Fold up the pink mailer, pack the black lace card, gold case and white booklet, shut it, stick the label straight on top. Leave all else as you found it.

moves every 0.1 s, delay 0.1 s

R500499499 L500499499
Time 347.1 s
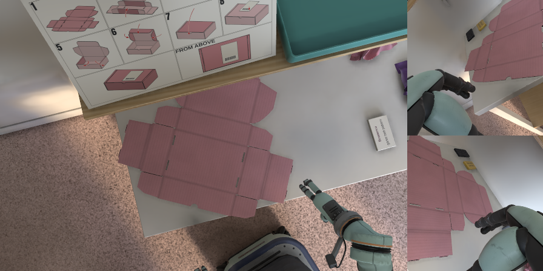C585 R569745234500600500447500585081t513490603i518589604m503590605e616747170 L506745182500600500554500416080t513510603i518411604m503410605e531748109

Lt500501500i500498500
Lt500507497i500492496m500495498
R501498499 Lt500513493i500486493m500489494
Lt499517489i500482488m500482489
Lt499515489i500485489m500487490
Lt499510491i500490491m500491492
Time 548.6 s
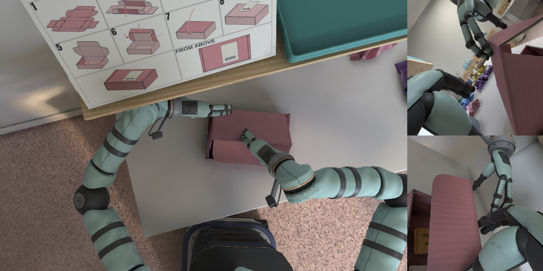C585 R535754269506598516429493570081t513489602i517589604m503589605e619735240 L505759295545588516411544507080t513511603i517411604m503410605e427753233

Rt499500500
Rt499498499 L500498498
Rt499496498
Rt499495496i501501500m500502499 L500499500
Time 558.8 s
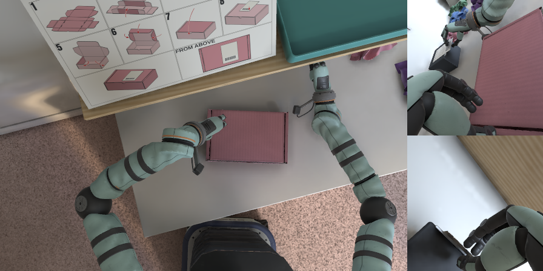C585 R578777340486544589493410543009t513526604i518548605m503549605e617764225 L505767282499600500421499438030t513482604i518439605m504439605e430749231

Rt500504500i500494500m500495500
Rt500504500m500495500
Rt500504500i500498499m500499500
Rt499505500i500499499
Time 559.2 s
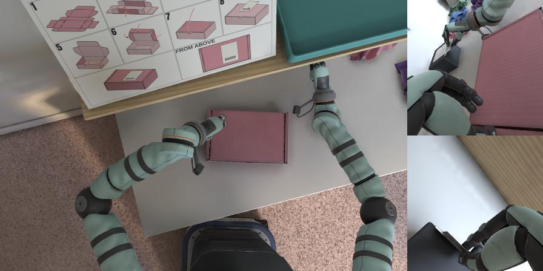C585 R578777339486544589493410543001t513530605i518544606m503544606e617764225 L505767282499600500421500438030t513482604i518439605m504439605e430749231

Rt500505498i499495498m500497498
Rt501510496i499492497m501495497
Rt501514494i499490496m501493497
Rm501495498
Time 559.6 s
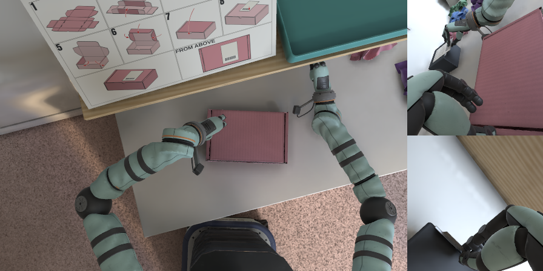C585 R578777340486544589493410543000t513531604i517542605m503543605e617764225 L505767282499600500421500438030t513482604i518439605m504439605e430749231

R500497494
R501494490
R502489482
R503484475
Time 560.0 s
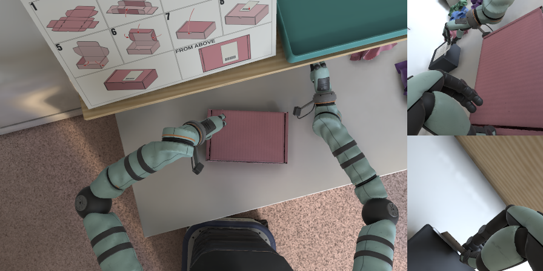C585 R578776337486544589493410543000t513532604i518541605m504542605e619765224 L505767282499600500421499438030t513482604i518439605m504439605e430750231

R504481472
R504479470e525492485
R504477467t502512496i499495498e527488484
R504473463
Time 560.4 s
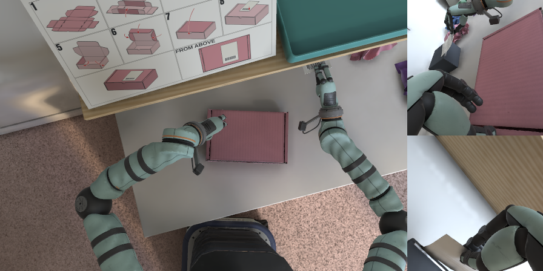C585 R580768325487544589493410544000t512532604i517539604m504542605e630764217 L506766282499600500421500438030t513482604i518439605m504439605e430749231

R501473460500501500500
R496476458500502501500t503513495i500495498
R488482458501504502500
R480487458501505502500
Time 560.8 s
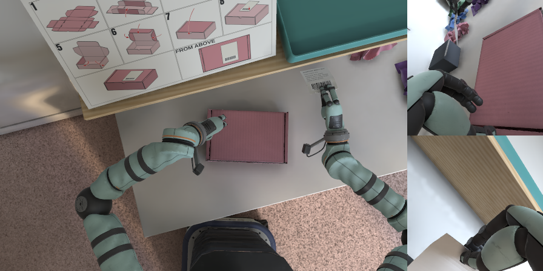C585 R580758307488544589495410544000t512532604i517540605m504542605e642758209 L506767282499600500421499438030t513482604i518439605m504439605e430749231

R475490457500506502500
R473491457500507502500
R473492457501508502500
R472493457501507502500
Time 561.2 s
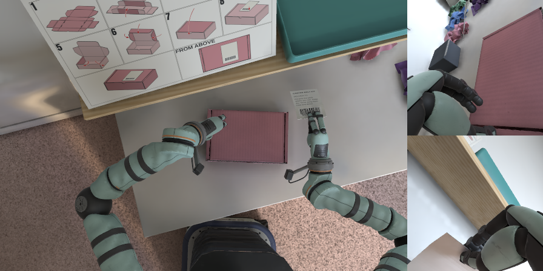C585 R570754288496544590502410544000t513532604i518540605m504542605e640763206 L505767282499600500421499438030t513482604i518439605m504439605e430749231

R470493461500506502500
R467493468500506502500
R461495478501504502500
R456496488501502501500
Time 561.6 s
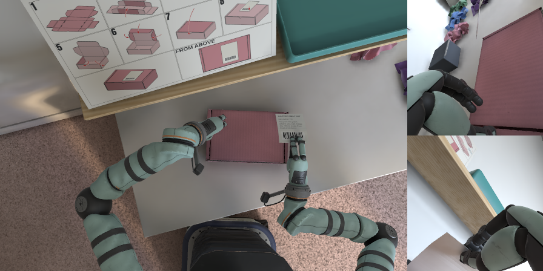C585 R556752273503544590509411544000t513532604i518540605m504542605e624778206 L506767282499600500421499438030t513482604i518439605m504439605e430749231

R455497496
R458497499
R468497500
R479497499
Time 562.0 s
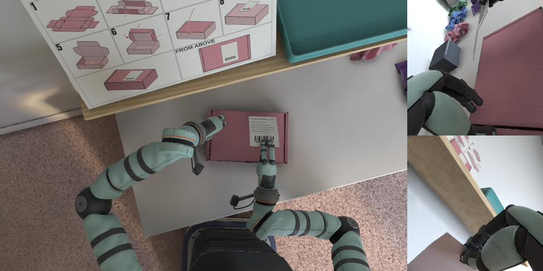C585 R537751271504544590510410543000t513532604i518540605m504542605e601786209 L505767282499600500421499438030t513482604i518439605m504439605e430749231

R491498499
R498499499
hold
hold
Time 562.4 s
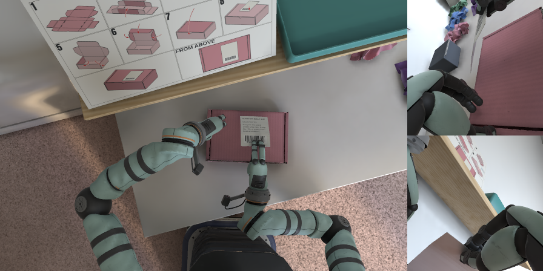C585 R533751271504544590509410543000t513532604i518540605m504542605e596787210 L505767282499600500421500438030t513482604i518439605m504439605e430749231

hold
hold
R501499499t504513495i499495498
R502499499
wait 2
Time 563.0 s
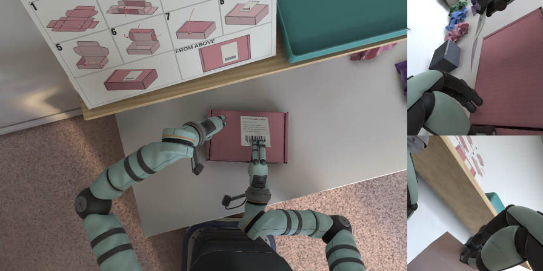C585 R534751271503544590509410543000t513533604i517540605m504542605e596787210 L505767282499600500421500438030t513482604i518439605m504439605e430749231

hold
R501502502 L507499502
R503506505500499500500 L514499505
R505511507500497500500 L518498506
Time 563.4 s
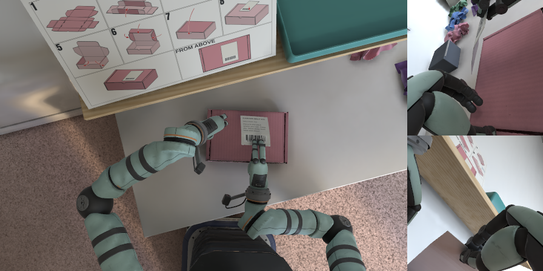C585 R534752272503544590509410543000t513533604i517540605m504542605e596787210 L507767283499600500421500438030t513482604i518439605m504439605e431749232

R506516507500496500500 L518498506
R504516501 L512498503
R502515493500499499500 L505498501
R500515488 L501498499500500500500
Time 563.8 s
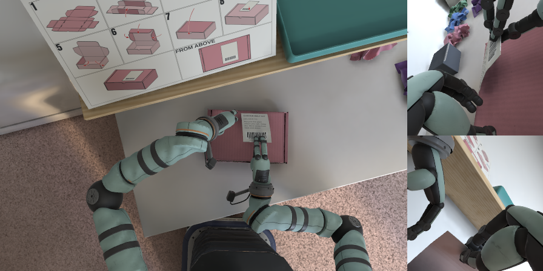C585 R536760274500544590507410544000t513533604i517540605m504542605e603785210 L513767285499600500421499438030t513482604i518439605m504439605e437749235

R499516487
R500517488 L506500498
R500516490 L514501498
R500513493 L527502496
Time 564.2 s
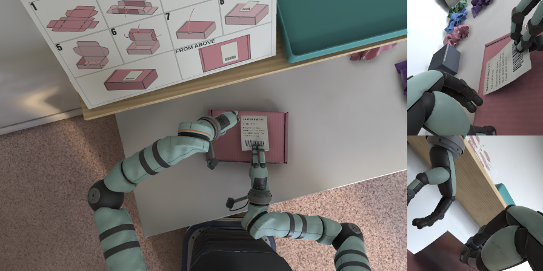C585 R535767269500544590506410544000t513533604i517541605m504542605e605789205 L515767285499600500421499438030t513482604i518439605m504439605e438749236

R500509495e504500499 L537505494
R501504497 L539508493
L536511493
L524514494
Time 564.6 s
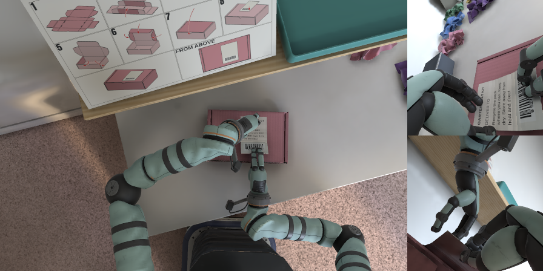C585 R535771267500544590506410544000t513533604i517541605m504542605e606789203 L531771283499600499421499438030t513482604i518439605m504439605e448750239

Rt502510497i500496499 L512514495
Rt501503499i500499500m500499500 L504512496
R499498498t500499500i500501500m500501500 L500509498
Rm500502500 L500508498
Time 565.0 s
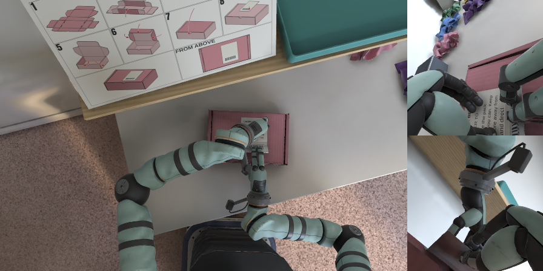C585 R536771267500544590506410544000t513531604i517541605m504542605e606789203 L536775282499600500421499438031t512483604i518440605m504439605e453753239

Rt501500500i500502501m500503500 Lt500499501i500499501
Rt501500499i500504501m500503500 L500508499
Rt501496499i500510501m500508500 Lt501498501
Rt501490499i500517501m500512500 L499508499i501498500m500499501
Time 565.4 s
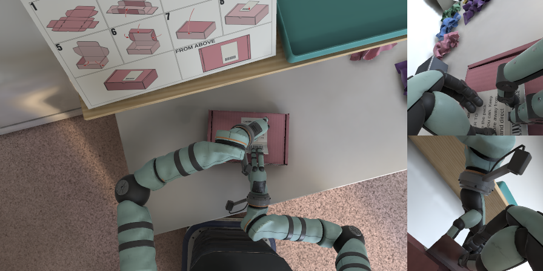C585 R535771267500544590506410544003t512528605i517541605m504545605e606789203 L536776282499600500421500438031t512484605i517440605m503440605e454754239

Rt501489499i500516501 Lt502498500
Rt501490499i500510499 Lt502498500i501497500
hold
Rt501497500i501500499 Lm500499501
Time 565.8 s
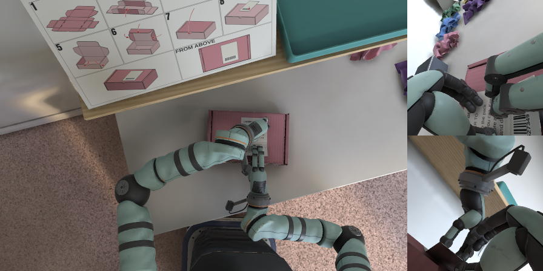C585 R535771267500544590506410544028t512516604i517556606m504556605e606789203 L536776282499600500421499438031t512483605i518440605m504439605e454754239

Lt502497500
Rt501501500m499500500 Li501497501m500498501
R500498498t502502500
R500499496t502503501
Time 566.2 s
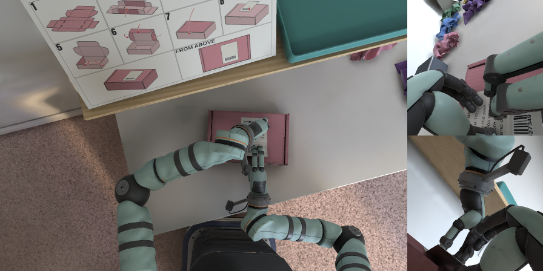C585 R535771267500544590506410544029t512514604i518556605m504556605e606789203 L536776282499600500421500438031t512483605i518439605m504439605e454754239

R500498492t502503501 Lt503497500
R500497488t501503501 Li500497501
R499497484t501504500 Lm499498502
R499497481
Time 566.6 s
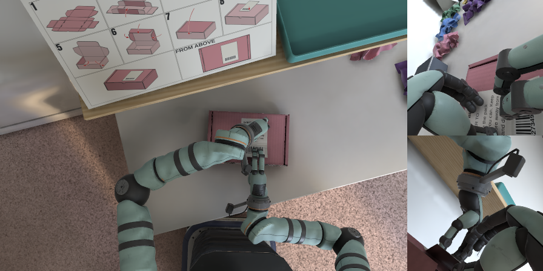C585 R535771264500543590506410543027t513517605i518556605m503556605e606790201 L536776282499600500421500438031t514484605i519440605m504440605e454754239

R500498486t500503499 Lt500496499i499496501
R500499492t499503499
R500499497t499503500 Lm500498501
hold
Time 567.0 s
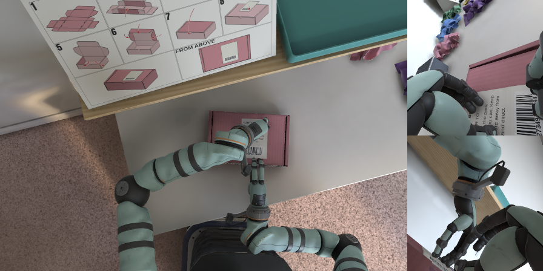C585 R535771258500544590506410544023t513521604i518556605m503556605e605793197 L536776281500600501421501438028t514481604i518440605m503440605e453754239

hold
Lt499500500i500495501m500497502
Lt499501500
Li500494500m500496501
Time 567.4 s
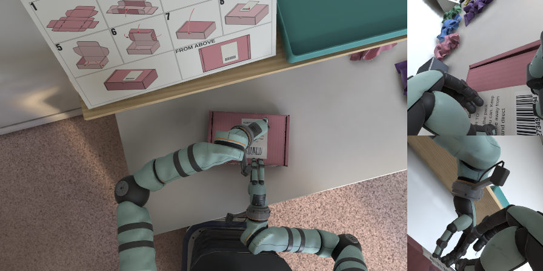C585 R535771258500544590506410544022t513522605i518556605m503556605e605793196 L536776281501600501421501438027t514480604i518440605m503440605e453754239

R500500501 Lt499502500
Lm500496502
Lt499503501i499494501
Lm501496502
hold
Lt498504501
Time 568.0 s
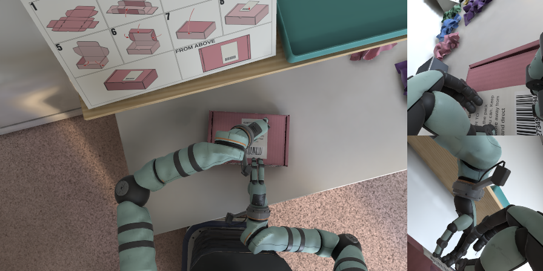C585 R535771258500544590506410544022t513522605i518556605m503556605e605793196 L536776281500600501421501438028t514480604i518439605m503440605e453754239

R504499499 L499505499
R512498497 L499502498t498505501m500496502
R525496496t500494500i500506500m500506500 L499497493499502501500
R539493496t500489500i500512500m500512500 L499493485499504501500t499503500i500496501e497501499
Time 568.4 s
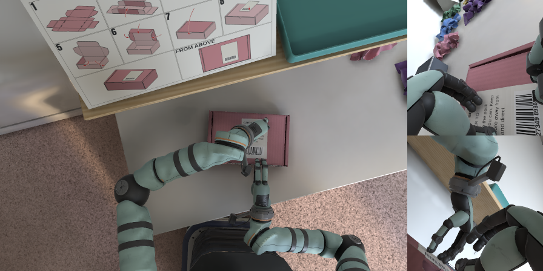C585 R539770258500544590506410544022t513522605i518556605m503556605e607793196 L536775281500600500421500439034t512483605i517436606m504438606e453754239

R548492498t500484500i500516500m500517500e551477497 L499493479500506501500t500499500i501502500
R552492502t500482500i500518500m500518500 L499498477500508500500t501498499i501504499m500502499
R552493505t500484500i500514500m500514500 L498504481500507500500i500505499m500503498
R550493507 L498508489499505500500
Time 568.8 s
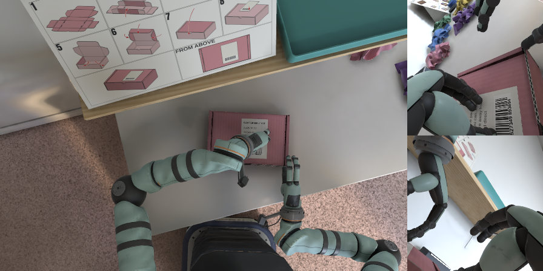C585 R560768258499544590506410544057t513505605i518575605m503575605e628783193 L536774273499600500415500447034t512483605i518437606m504436606e451755238

R543494506 L499508495i500501500m500502499
R531496504 L500506498
R518497502
L499506498m500500501
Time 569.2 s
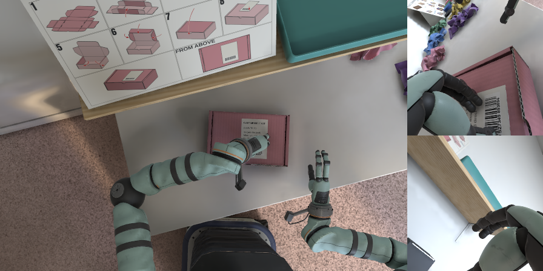C585 R577766261499544590506410544070t513497605i518580605m503580605e647767190 L536776271500600500414500449031t513482604i517439605m504439605e450756237

R501499501500500500500
hold
R499499499
Li501500501
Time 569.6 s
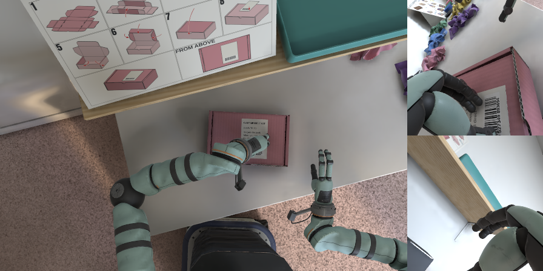C585 R578766261499544590506410544070t513497605i518580605m503580605e648764190 L536776271500600501414501449031t513482604i517439605m503439605e450757237

L499504499
L498499499m500500502
L495491498t500504500i501496500m500496501
L485481498t500509500i501490500m500490501
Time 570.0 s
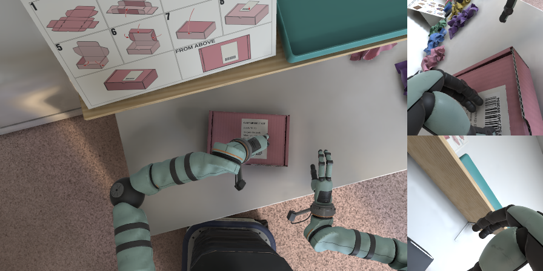C585 R578766261499544590506410544070t513497605i518580605m503580605e648765189 L535776271500600500414500449031t513482604i518439606m503438606e450756237

R499498499 L474474499t500514500i500486499m500486499
L463476498t500517500i500483499m500484499
L455480498i499488500e465490489
L451483499t500508500e463492485
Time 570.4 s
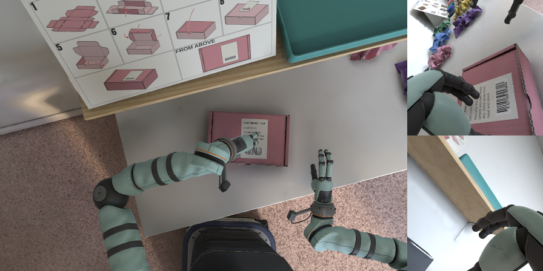C585 R578766261499544590506410544070t513497605i518580605m503580605e648765189 L522766270499600500414499449061t512497604i518423605m503423605e440750237

L450484499e463490482
L452484499
L456484499
L467488499
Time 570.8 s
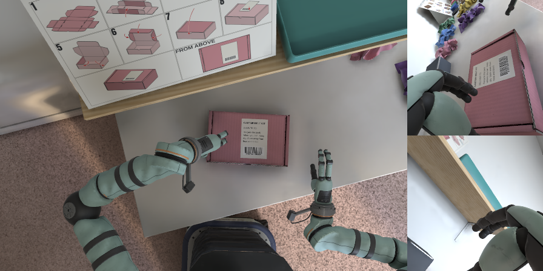C585 R578766261499544590506410544070t513497605i518580605m503580605e648765190 L501759270499600500414500449071t512502604i518419606m503420605e424745228

L479492499
L489496499
hold
hold
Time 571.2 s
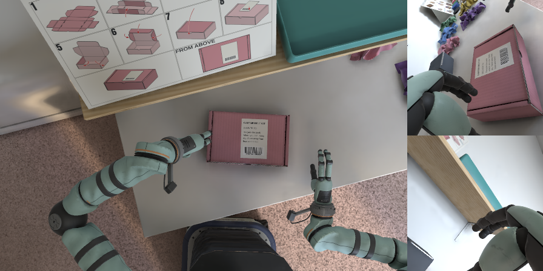C585 R578766261499544590506410544070t513497605i518580605m503580605e648765190 L493757269499600500414499449071t512503604i518419606m503420605e417742223

hold
hold
hold
hold
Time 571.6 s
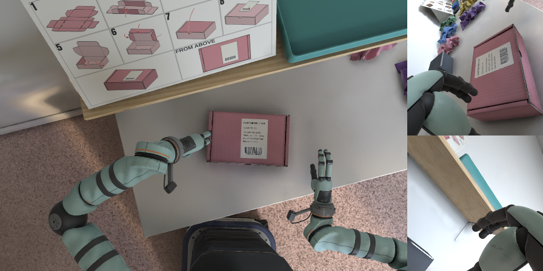C585 R578766261499544590506410544070t513497605i518580605m503580605e648765190 L493757269499600499414499449071t512503604i518419606m503419605e417742223

hold
hold
hold
hold
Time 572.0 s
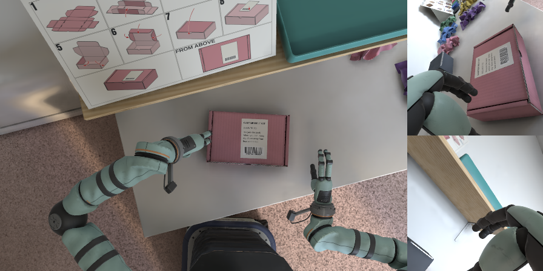C585 R578766261499544590506410544070t513497605i518580605m503580605e648765190 L493757269499600499414499449071t512503604i518419606m503419605e417742223

done
